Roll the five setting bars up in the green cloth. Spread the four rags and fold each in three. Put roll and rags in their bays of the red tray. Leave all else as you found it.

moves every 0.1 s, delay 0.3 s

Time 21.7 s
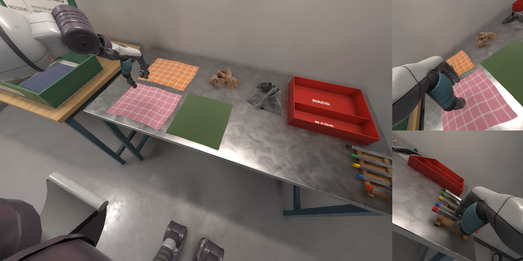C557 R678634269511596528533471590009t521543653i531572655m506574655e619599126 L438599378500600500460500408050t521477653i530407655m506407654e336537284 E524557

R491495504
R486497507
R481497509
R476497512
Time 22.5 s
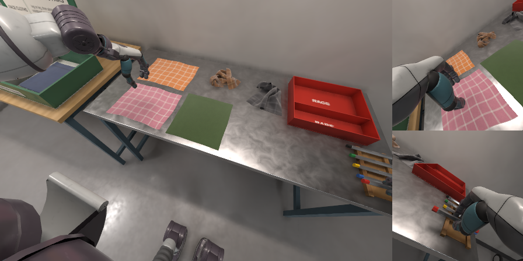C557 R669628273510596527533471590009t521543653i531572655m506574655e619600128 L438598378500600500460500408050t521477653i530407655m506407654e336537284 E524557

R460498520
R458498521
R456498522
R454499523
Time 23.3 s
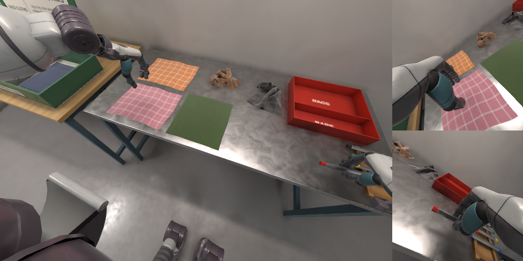C557 R636627289510596527533471590009t521543653i531572655m506574655e617614140 L438598378500600500460500408050t521477653i530407655m506407654e336537284 E524557

R454499524
R456499523
R457500521t504521493m501491496
R459499520
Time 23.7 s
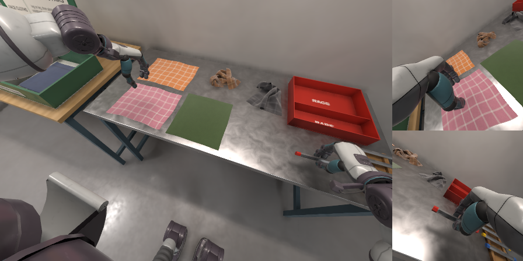C557 R618627298510596528534471589009t521543653i531572655m506574655e613624154 L438598378500600500460500408050t521477653i530407655m506407654e336537284 E524557

R461499519
R463500519
R464500519
R464500520
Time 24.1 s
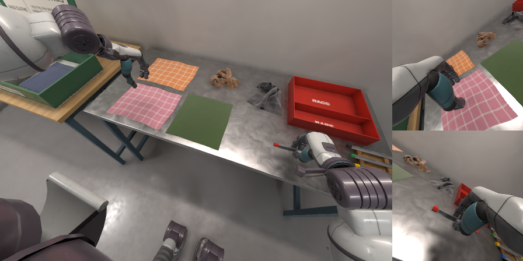C557 R598626308510596528533471590009t522543653i531572655m506573655e606635169 L438599378500600500460500408050t521477653i530407655m506407654e336537284 E524557

R463500520
R461501520500501500500
R460501521
R460501521
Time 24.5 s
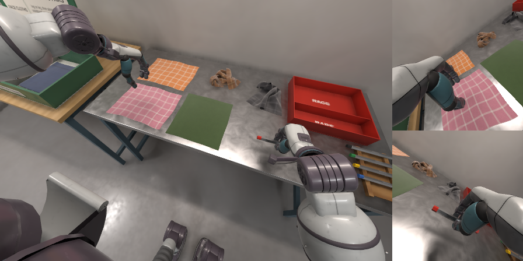C557 R584626315510596528533471590009t522543653i531572655m506573655e597642184 L438598378500600500460500408050t521477653i530407655m506407654e336537284 E524557

R460502521
R460501521e474507531
R461502522e474505530
R461501522e479503530
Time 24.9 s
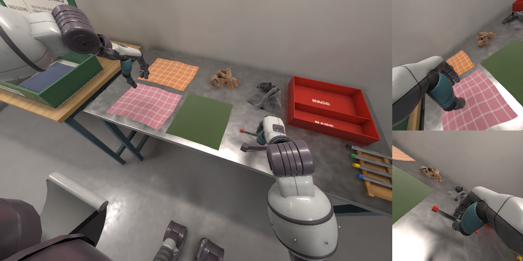C557 R565627325511596527534471589009t522543653i531572655m506573655e585649198 L438599378500600500460500408050t521477653i530407655m506407654e336537284 E524557

R461502521e493498532
R462502520e500495533
R464502520e504492534
R465502519e496494531
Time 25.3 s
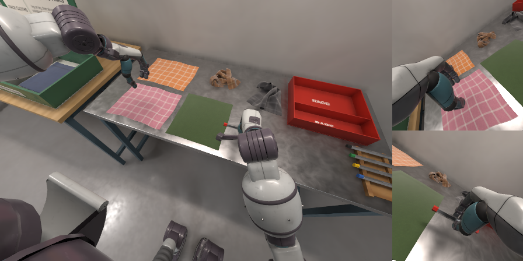C557 R549627334511596527534471590009t522543653i531572655m506573655e574651211 L438599378500600500460500408050t521477653i530407655m506407654e336537284 E524557

R466502518e486497525
R467503517e478499521
R469502516500500501500e477499518
R472502515e479499516
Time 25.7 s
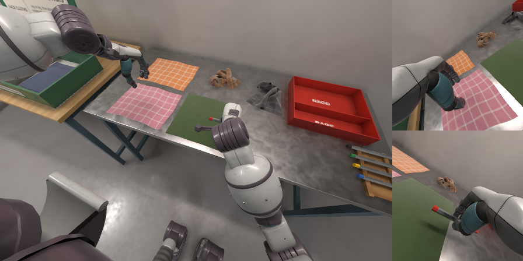C557 R533628342511596527534470589009t522543653i531572655m506573655e574648225 L438598378500600500460500408050t521477653i530407655m506407654e335537284 E524557

R474503514e480499515
R477504513e483499512
R479503511e485499510
R482502509e487499508
